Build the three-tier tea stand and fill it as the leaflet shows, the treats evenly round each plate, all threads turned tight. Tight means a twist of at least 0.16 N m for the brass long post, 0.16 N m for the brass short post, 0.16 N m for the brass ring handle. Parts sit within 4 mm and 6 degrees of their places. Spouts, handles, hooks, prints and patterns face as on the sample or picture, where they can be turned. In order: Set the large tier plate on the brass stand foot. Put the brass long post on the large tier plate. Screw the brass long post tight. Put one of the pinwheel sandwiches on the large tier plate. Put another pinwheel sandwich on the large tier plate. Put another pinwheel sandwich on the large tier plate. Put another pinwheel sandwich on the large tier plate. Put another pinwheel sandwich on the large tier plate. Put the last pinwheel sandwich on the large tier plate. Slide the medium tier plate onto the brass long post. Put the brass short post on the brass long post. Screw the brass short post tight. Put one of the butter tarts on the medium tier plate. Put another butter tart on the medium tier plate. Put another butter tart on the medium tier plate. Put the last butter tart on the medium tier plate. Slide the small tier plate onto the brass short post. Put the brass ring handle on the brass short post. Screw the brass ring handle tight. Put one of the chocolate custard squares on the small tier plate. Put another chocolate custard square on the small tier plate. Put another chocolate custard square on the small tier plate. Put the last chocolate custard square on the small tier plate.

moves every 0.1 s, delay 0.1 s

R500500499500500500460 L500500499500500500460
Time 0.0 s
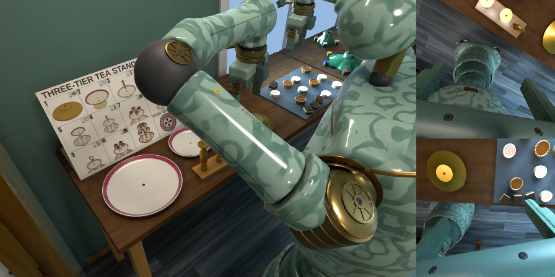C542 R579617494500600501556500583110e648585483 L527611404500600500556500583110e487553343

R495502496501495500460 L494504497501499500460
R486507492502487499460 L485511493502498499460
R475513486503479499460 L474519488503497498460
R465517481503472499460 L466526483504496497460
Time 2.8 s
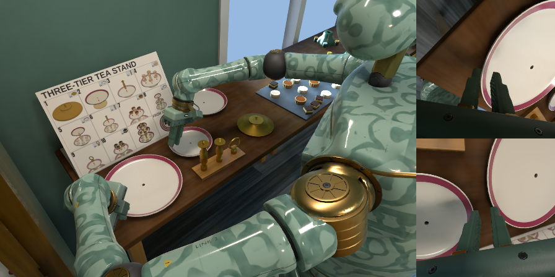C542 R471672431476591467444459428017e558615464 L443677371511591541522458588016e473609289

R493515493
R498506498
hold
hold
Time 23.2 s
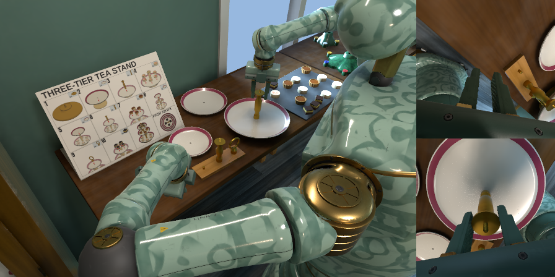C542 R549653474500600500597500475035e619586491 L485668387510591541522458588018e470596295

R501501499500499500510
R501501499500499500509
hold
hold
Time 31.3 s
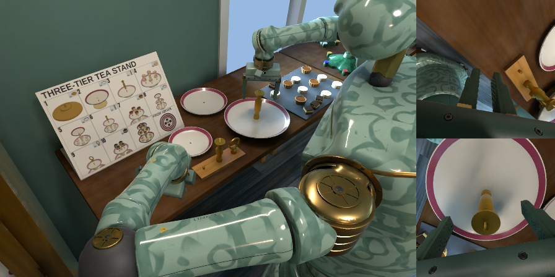C542 R549654474500600500400500499100e620597491 L485668387510591541522458588018e470596295

R500499500499440500500
R500500500499441500500
R501500500500440500500
R501500499500440501500
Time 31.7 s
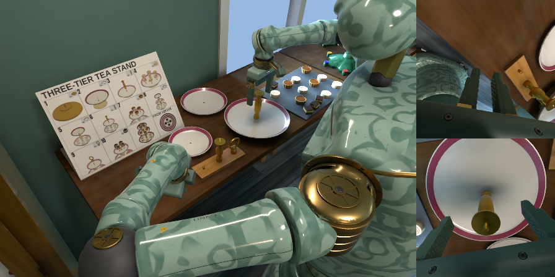C542 R549654474500600500438500421100e620600491 L485668387510591541522458588018e470596295

R500499499500454501460
R500499500500478500460
R500500500500494500460
R500500500500499500460
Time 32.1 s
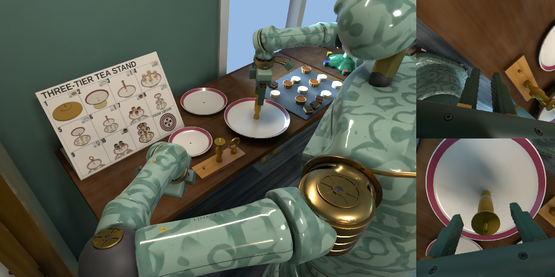C542 R549653474500600500498500400060e620602491 L485668387510591541522458588018e470596295

R501499500500500500460
R501499500500501500490
R501499500500514500490
R501499500500537500490e499493500
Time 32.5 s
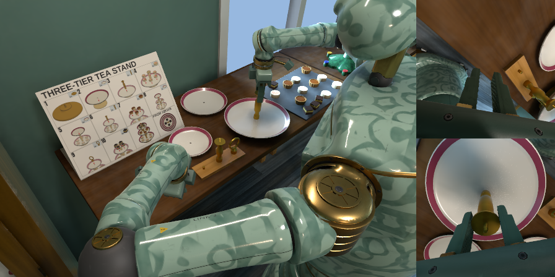C542 R549654474500600500499500400035e620602491 L485668387510591541522458588018e470596295

R501499500500554500500
R501499500500560500500
R501499500500560500500
R501499500500560500500
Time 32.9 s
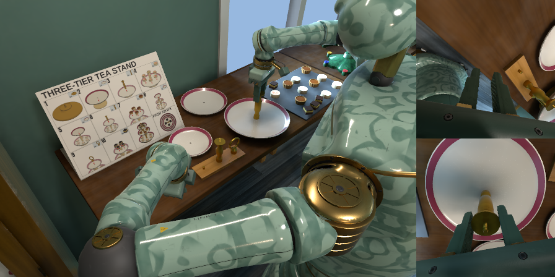C542 R549654474500600500435500424035e620600491 L485668387510591541522458588018e470596295

R501499500500561499500
R501499501500560499500
R501499501501560499500
R501499501501561499500e497490500
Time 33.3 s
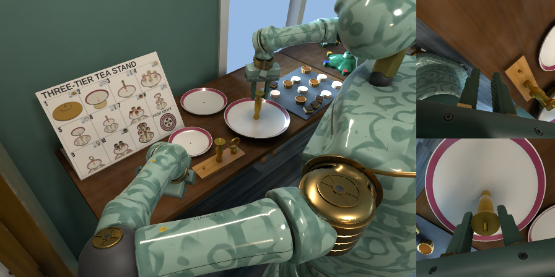C542 R549654474500600500400500504035e620598491 L485668387510591541522458588018e470596295

R501499501500560499500
R501499501500560499500
R501499501500560499500
R501499501500560499500
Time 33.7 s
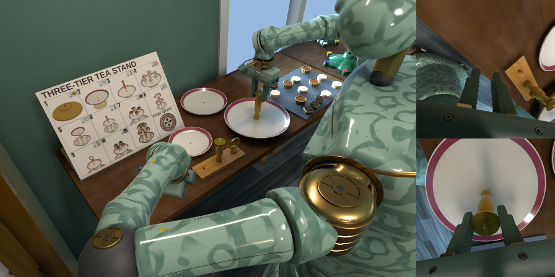C542 R549654474500600500441500581035e620594491 L485668387510591541522458588018e470596295

R501499501500561499500
R501500501500561500500
R500500501500560500500
R500500501500560500500e499491500
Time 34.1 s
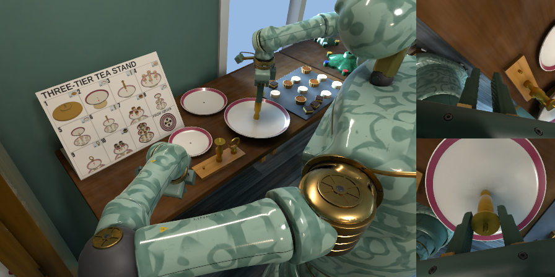C542 R549654474500600500527500596035e620592491 L485668387510591541522458588018e470596295

R501500501500560500500
R501500501500560500500
R501500501500561499500
R501500501500560499500
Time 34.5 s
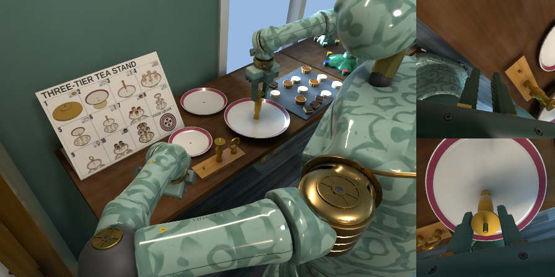C542 R549654474499600500592501539035e620589491 L485668387510591541522458588018e470596295

R501500501501547499500
R501499501501523499500
hold
hold
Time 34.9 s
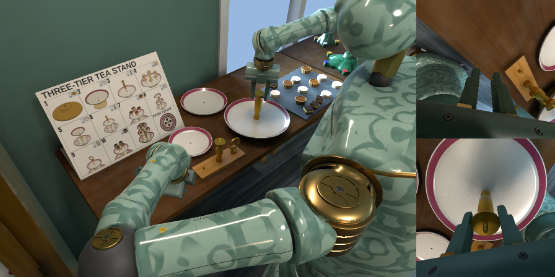C542 R549654474499600500597501475035e619587491 L485668387510591541522458588018e470596295

R501499501500500499510
R501499501500500499509
hold
R500500499
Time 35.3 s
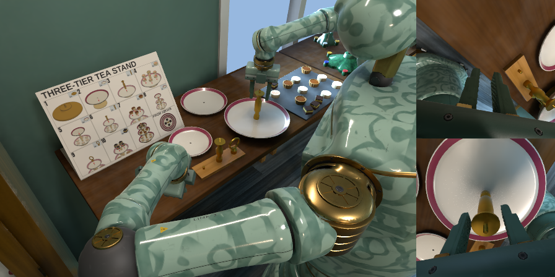C542 R549654475500600500597500474045e619587491 L485668387510591541522458588018e470596295

R500500499500495500540
R500500500500475500540
R501500500500453500540
R501500500500442500523
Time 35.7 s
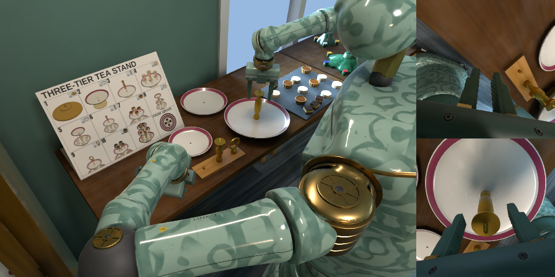C542 R549654475500600500599500490077e619588491 L485668387510591541522458588018e470596295

R500499499499440500500
R500499499499439500500e499503500
R500500500500440500500
R500500500500440501500
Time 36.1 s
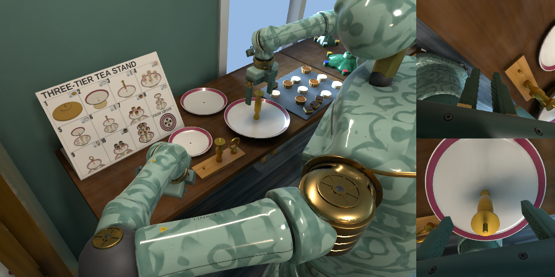C542 R549654474500600499571500571100e619590491 L485668387510591541522458588018e470596295

R501499500500440500500
R501499500500440500500
R500500500500440500500
R500500500499440500500
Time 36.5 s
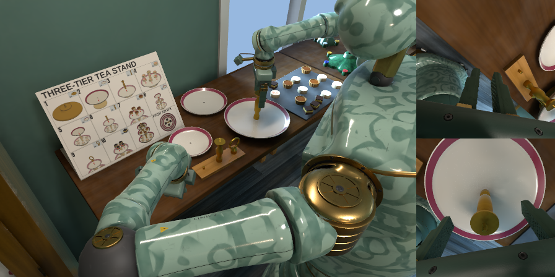C542 R549654474500600500489500599100e620593491 L485668387510591541522458588018e470596295

R500500500500440500500
R500499500500440500500
R501499500500440500500
R501500499499440500500e501503500
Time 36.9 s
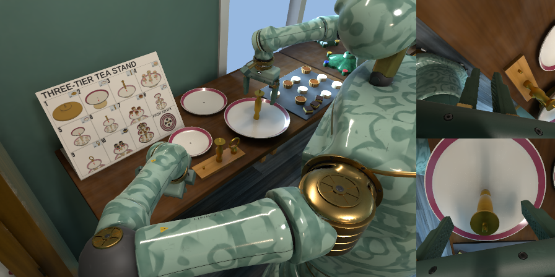C542 R549654475500600500415500553100e620596491 L485668387510591541522458588018e470596295

R501500499499440500500
R500499500500440501500
R500500500500440501500
R500500500500440500500
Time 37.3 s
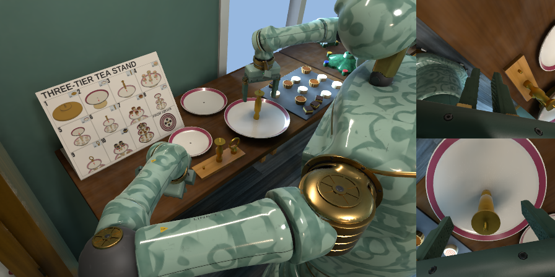C542 R549654474500600500406500466100e620598491 L485668387510591541522458588018e470596295

R500500500500440500500
R500499500499441500500
R501499499499444500460
R501500499500465500460
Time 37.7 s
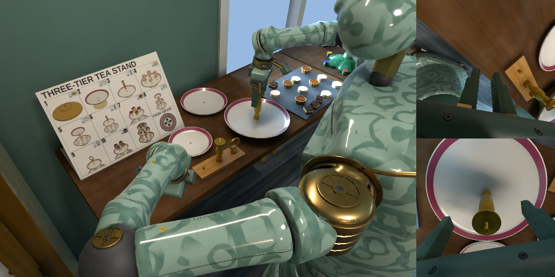C542 R549654475500600500468500405100e620601491 L485668387510591541522458588018e470596295

R500500500500487500460
R500499500500498500460
R500499500500501500460
R500499501500501501490
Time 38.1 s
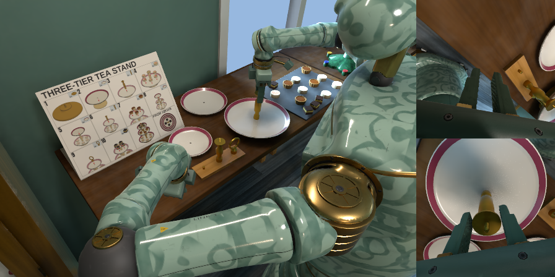C542 R549654474500600500499500400035e620602491 L485668387510591541522458588018e470596295

R500499501500505501490
R501500501501525500490
R501500501501548500500
R501500501501559500500
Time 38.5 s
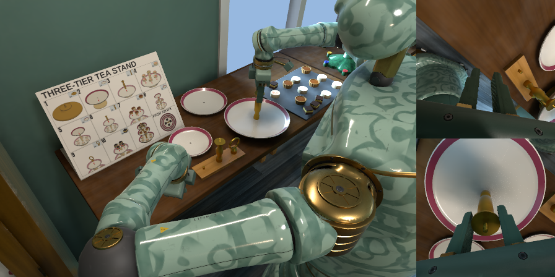C542 R549654474500600500484500401035e620602491 L485668387510591541522458588018e470596295

R501500501501561499500e499490501
R501500501501561499500
R501500501501560499500
R501500501501560499500
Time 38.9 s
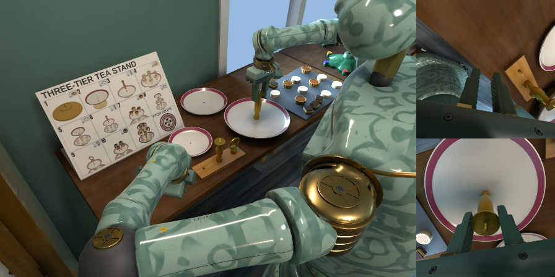C542 R549654474499600499413499450035e620599491 L485668387510591541522458588018e470596295

R501500501501561499500
R501500501501561499500
R501500500500560499500
R501500500500560499500
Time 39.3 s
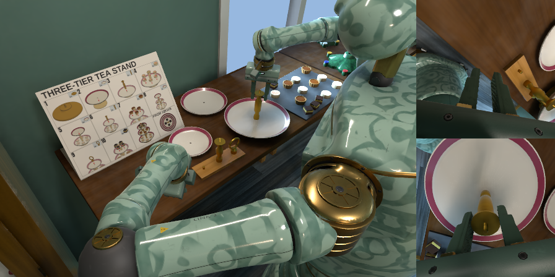C542 R549654474499600500407499537035e620596491 L485668387510591541522458588018e470596295

R500500500500560499500
R500500500500560499500e496490500
R500500500499560499500
R501500500499560499500
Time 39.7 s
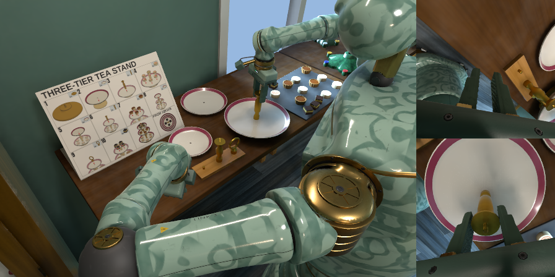C542 R549654474499600501471499596035e620593491 L485667387510591541522458588018e470596295

R501500500499561499500
R500500500499561500500
R500500500500560500500
R500500500500560500500
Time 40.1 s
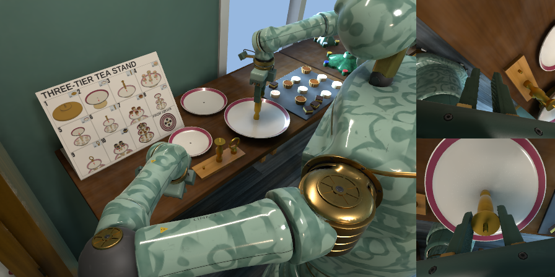C542 R549654474500600500566500575035e619590491 L485668387510591541522458588018e470596295

R500500500500560500500
R500500500500560500500
R500500500500556500500e498490499
R500500500500535500500
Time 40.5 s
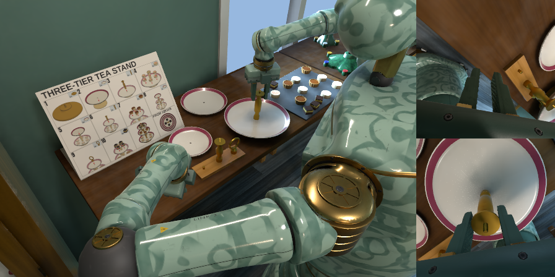C542 R549654474500600500600500506035e619588491 L485668387510591541522458588018e470596295

R500500500500513500500
hold
hold
R500500500500500500510
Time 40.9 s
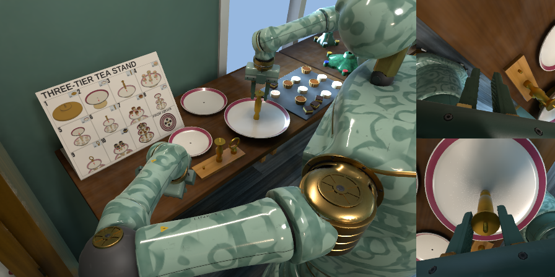C542 R549654474500600500597500475035e619586491 L485668387510591541522458588018e470596295

R500500500500500500509
R501500500500496500540
R501499500500475500540
R501499500500452500540
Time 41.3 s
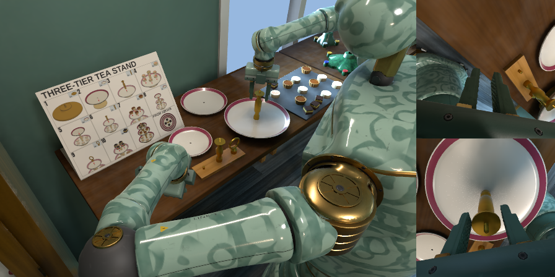C542 R549654474500600500597500477049e619586491 L485668387510591541522458588018e470596295

R500499500500442500520
R500500500500440500500
R500500499500440500500
R501500499500440500500
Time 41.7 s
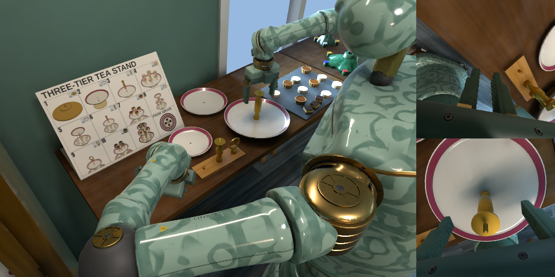C542 R549654474500600500585500553100e619589491 L485668387510591541522458588018e470596295

R500500500499440500500
R500500500499440500500
R500499500500440500500
R501499500500440500500
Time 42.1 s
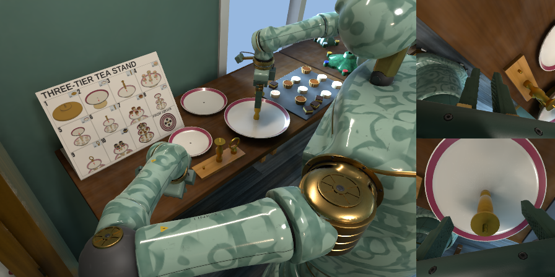C542 R549654474500600499511501599100e619592491 L485668387510591541522458588018e470596295

R501500499500440500500
R501500500500440500500
R500500500500440500500e500503500
R500499500499440500500
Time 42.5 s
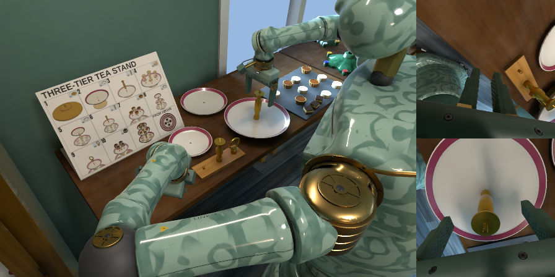C542 R549654474500600500429500571100e620595491 L485668387510591541522458588018e470596295

R500499500499440501500
R500500500500440501500
R501500500500440500500
R500499499500440500500
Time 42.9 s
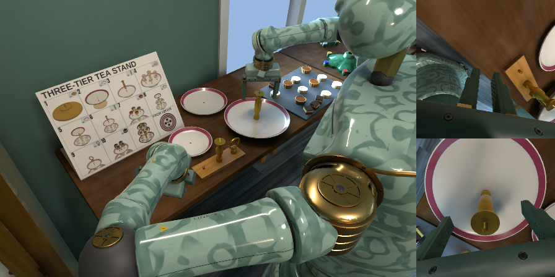C542 R549654474500600500401500488100e620598491 L485668387510591541522458588018e470596295

R500499499500440500500
R500500500500440500500
R501500500499440500500
R501500500499444500460
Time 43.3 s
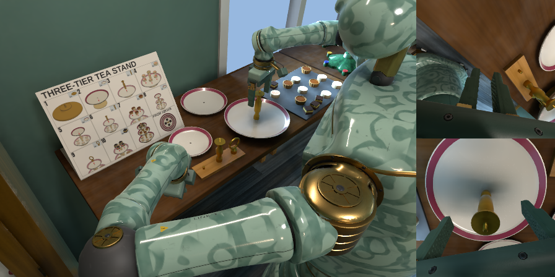C542 R549654474500600500448501415100e620601491 L485668387510591541522458588018e470596295

R500500500500465500460
R500500499500487500460
R500499499500498500460
R501499500500501500460
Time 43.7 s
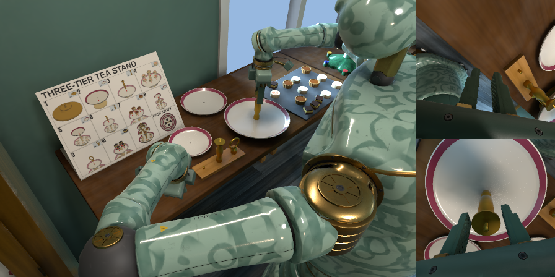C542 R549654474500600500499500400042e620603491 L485668387510591541522458588018e470596295

R501499500500501501490
R501499500500504500490
R501499500500525500490e500493501
R501499500500548500500
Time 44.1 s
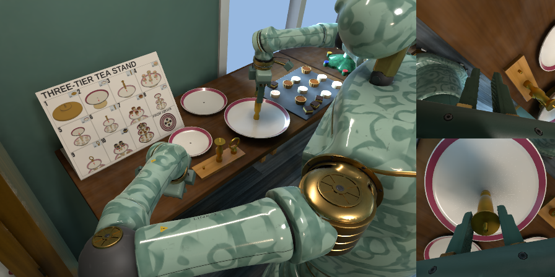C542 R549654474500600500497500400035e620603491 L485668387510591541522458588018e470596295

R501499500501558500500
R501499500501560500500
R501499500501560500500
R501499500501560499500
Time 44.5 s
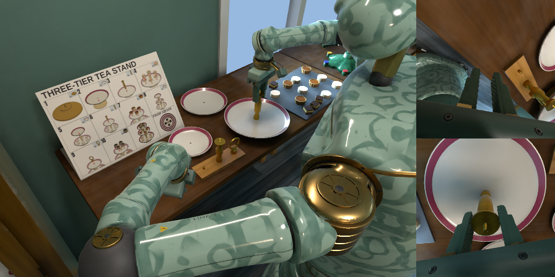C542 R549654474500600500427500432035e620599491 L485668387510591541522458588018e470596295

R500499500501560499500
R500500500501561499500
R500500500500560499500
R500500499500560499500
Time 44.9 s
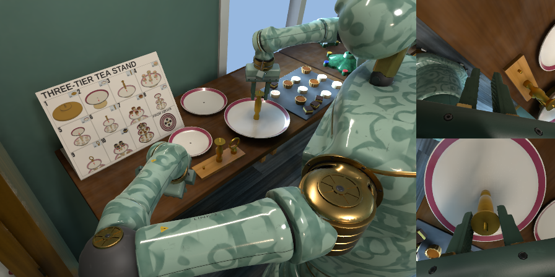C542 R549654474499600500401499515035e620597491 L485667387510591541522458588018e470596295

R500500499500560499500e497490500
R500500499500560499500
R500500499500560499500
R500500500500560499500
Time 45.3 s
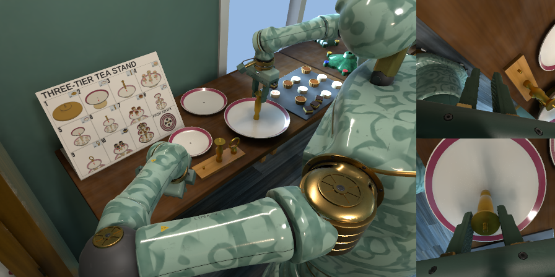C542 R549654474500600500450500587035e620594491 L485667387510591541522458588018e470596295

R500500500500560500500
R499500500500560500500
R499500500500560500500
R499500500500560500500
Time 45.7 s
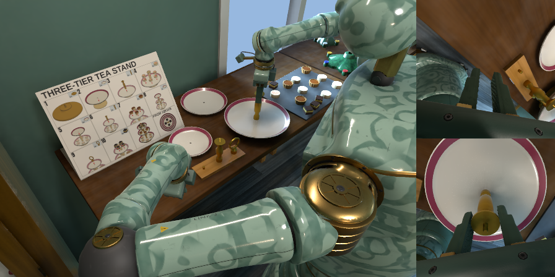C542 R549654474500600500537500593035e619592491 L485668387510591541522458588018e470596295

R499500500500560500500
R500500500500558500500e497491499
R500500500500547500500
R500500500500533499500
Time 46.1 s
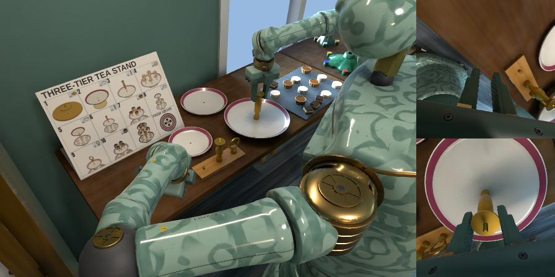C542 R549654474500600500595501530035e619589491 L485667387510591541522458588018e470596295

R500500500500517499500
R500500500500506499500
hold
hold
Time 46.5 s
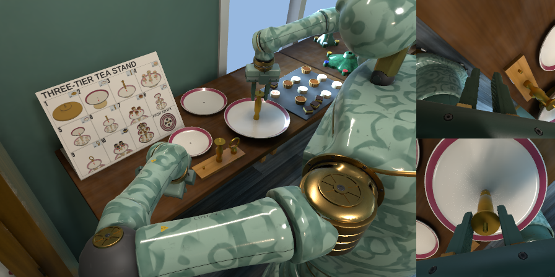C542 R549654474499600500600501500035e619588491 L485668387510591541522458588018e470596295

R500500500500512499500
R500500500500523499500
R500500500500528499500
R500500500500527499500
